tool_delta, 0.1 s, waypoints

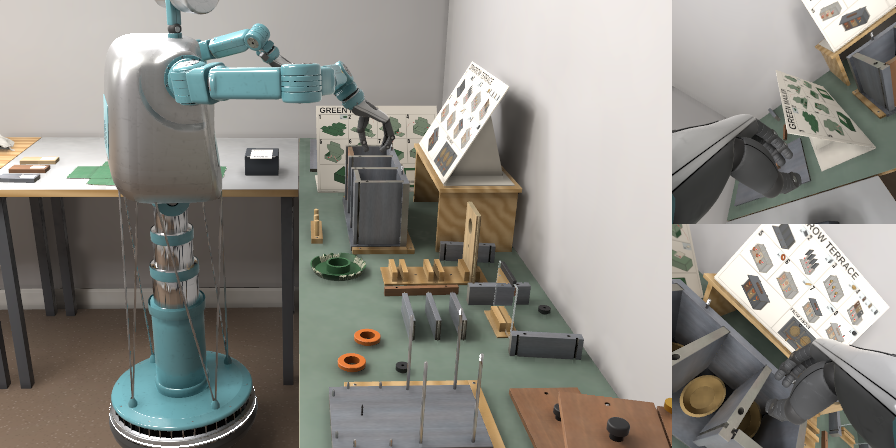R 115 527 1964, 2 100 -1, 100 -2 5, 29, tips 15 25 124, 24 69 126, 6 68 125. L -149 485 2458, 0 100 0, -94 0 -34, 22, tips 15 -28 125, 21 -65 126, 4 -65 126. Base. Camera 788, 1 36 93, 100 -2 0

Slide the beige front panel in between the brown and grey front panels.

R450522501499499500499t500500500i500500500m500500500 L500500500500500500499t500501500i500500500m500500500 B500500500
